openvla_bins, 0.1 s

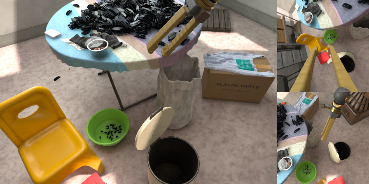R 78 -164 746, -52 47 71, 84 12 53, 46. Camera 1265, -5 -68 -73

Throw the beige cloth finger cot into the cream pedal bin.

120 118 142 136 123 121 84
